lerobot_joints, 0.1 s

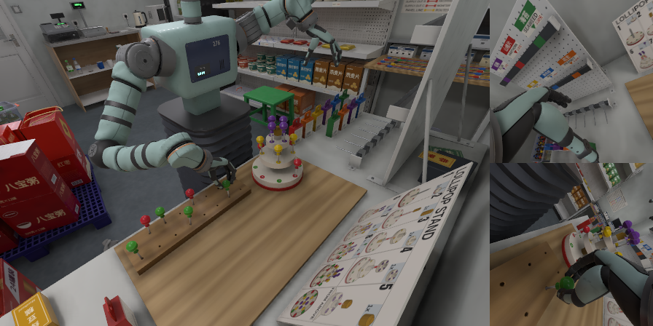R joints 14 45 -12 114 107 -95 -38, 384 -221 94, 20 5 -98, -7 100 4, 20, tips 13 23 104, 18 56 105, 3 55 105. L joints 111 74 -84 130 117 -115 147, 420 201 357, 0 0 -100, -87 -50 0, 81, tips 13 10 103, 18 -89 104, 3 -90 105. Torso joints 295. Base. Camera 838 -525 577, -60 52 -61, 69 72 -7
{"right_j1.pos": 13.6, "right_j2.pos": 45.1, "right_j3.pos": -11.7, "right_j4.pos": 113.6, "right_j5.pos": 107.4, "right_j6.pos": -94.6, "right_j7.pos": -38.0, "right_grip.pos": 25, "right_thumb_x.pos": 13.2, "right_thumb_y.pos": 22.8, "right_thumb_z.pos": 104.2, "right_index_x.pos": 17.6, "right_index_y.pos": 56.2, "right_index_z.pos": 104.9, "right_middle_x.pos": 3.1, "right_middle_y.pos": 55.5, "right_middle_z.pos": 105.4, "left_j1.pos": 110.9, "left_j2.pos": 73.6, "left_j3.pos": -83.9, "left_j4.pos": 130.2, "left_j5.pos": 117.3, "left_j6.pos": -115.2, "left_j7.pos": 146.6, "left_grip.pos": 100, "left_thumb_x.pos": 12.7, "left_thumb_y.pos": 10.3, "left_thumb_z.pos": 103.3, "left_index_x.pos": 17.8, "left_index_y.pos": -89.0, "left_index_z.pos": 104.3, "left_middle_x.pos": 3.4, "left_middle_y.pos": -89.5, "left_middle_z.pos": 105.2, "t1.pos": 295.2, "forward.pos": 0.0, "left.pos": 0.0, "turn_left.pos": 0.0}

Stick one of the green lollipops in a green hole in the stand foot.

{"right_j1.pos": 17.0, "right_j2.pos": 46.6, "right_j3.pos": -14.3, "right_j4.pos": 113.1, "right_j5.pos": 108.5, "right_j6.pos": -96.3, "right_j7.pos": -33.6, "right_grip.pos": 6, "right_thumb_x.pos": 13.2, "right_thumb_y.pos": 33.8, "right_thumb_z.pos": 101.6, "right_index_x.pos": 17.6, "right_index_y.pos": 50.5, "right_index_z.pos": 104.1, "right_middle_x.pos": 4.0, "right_middle_y.pos": 51.3, "right_middle_z.pos": 104.4, "left_j1.pos": 111.0, "left_j2.pos": 73.6, "left_j3.pos": -83.9, "left_j4.pos": 130.2, "left_j5.pos": 117.3, "left_j6.pos": -115.2, "left_j7.pos": 146.6, "left_grip.pos": 100, "left_thumb_x.pos": 12.7, "left_thumb_y.pos": 10.3, "left_thumb_z.pos": 103.3, "left_index_x.pos": 17.8, "left_index_y.pos": -89.0, "left_index_z.pos": 104.3, "left_middle_x.pos": 3.4, "left_middle_y.pos": -89.5, "left_middle_z.pos": 105.2, "t1.pos": 295.2, "forward.pos": 0.0, "left.pos": 0.0, "turn_left.pos": 0.0}
